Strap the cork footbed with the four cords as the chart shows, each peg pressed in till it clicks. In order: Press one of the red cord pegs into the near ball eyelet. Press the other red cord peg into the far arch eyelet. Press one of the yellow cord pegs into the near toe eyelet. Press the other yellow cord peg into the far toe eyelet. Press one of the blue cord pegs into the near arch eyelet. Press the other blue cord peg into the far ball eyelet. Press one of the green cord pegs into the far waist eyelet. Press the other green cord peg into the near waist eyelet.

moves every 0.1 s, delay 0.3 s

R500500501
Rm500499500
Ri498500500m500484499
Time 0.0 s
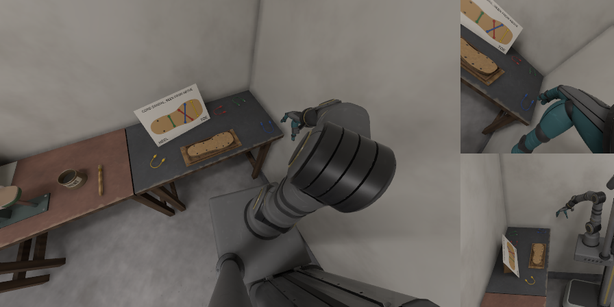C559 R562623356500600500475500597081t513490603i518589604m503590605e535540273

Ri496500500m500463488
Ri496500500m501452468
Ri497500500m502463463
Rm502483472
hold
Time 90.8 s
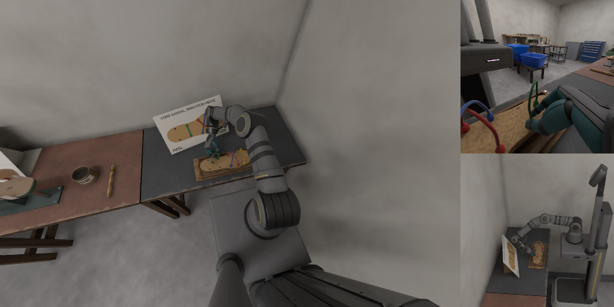C559 R484668349547575452428501430005t513526605i513550607m505537562e520596337

R492471508518498513500
R495470504519497514500i500499500
R498472495519498514500
R501476485518498514500
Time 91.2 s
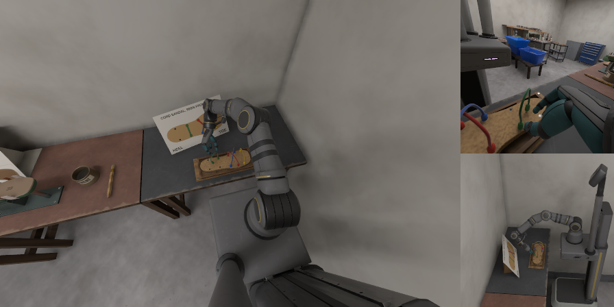C559 R481661353540584464429503429011t513523605i512556605m506537562e521589336

R503483475518498514500
R505490470519497513500
R505496467519497513500
R505500466518497513500
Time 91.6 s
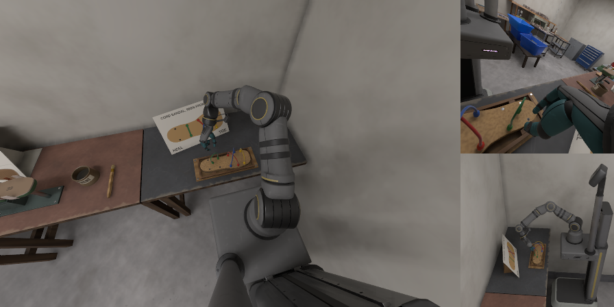C559 R480652351525596485430507429011t513523605i513555605m506537562e529571329

R505506468518498514500
R505512472518498514500
R503520483518498513500
R501526495518497513500
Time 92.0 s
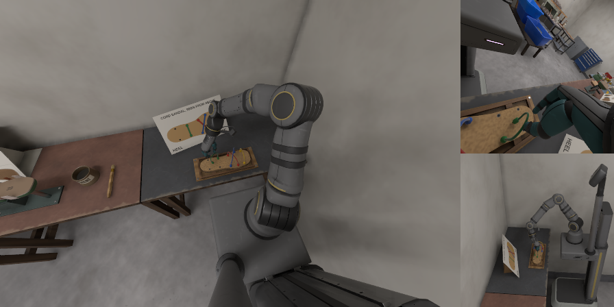C559 R480651340509599509431512428011t513523605i513555605m506537562e538556316

R499529504519497513500
R498528508518498513500
R498524509513499510500
R498519509
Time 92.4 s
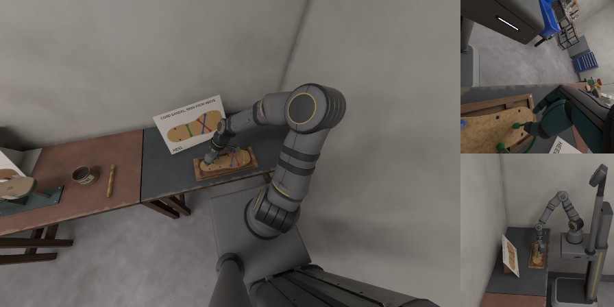C559 R481658336492595531431517430011t513523605i513555605m506537562e544552310

R498512506
R499505503501500500500
hold
hold
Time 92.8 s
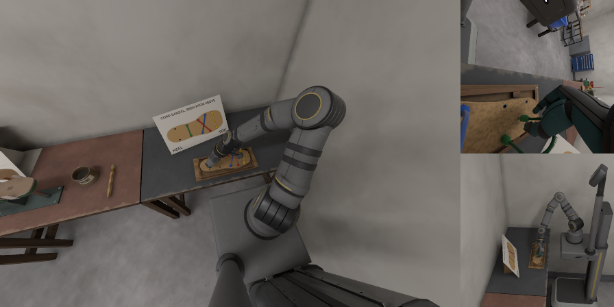C559 R479666339481588544430519431011t513523605i513555605m506537562e551559316

R500500500
Rt500503500i500499500
R500500501t500505500i500496500
R499500502t500505500
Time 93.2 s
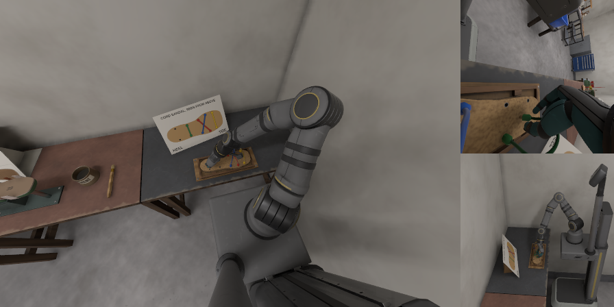C559 R479667340482588544430520431011t513523605i513555605m506537562e551560317

Rt500505500
Rt500505500i501496500
Rt500505500
Rt500505500i501496500
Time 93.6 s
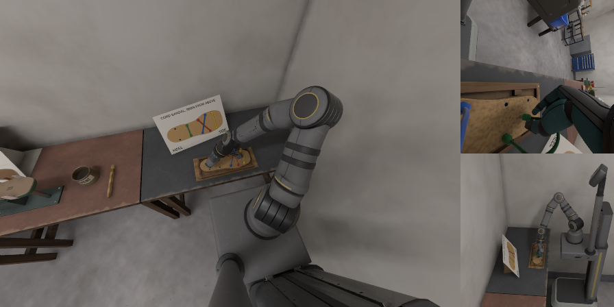C559 R479667340482588544430520431005t513527605i513552605m506537562e551560318

Rt500505500i500496500
Rt500505500
Rt500501499
Rt500509497i501492498m500500499
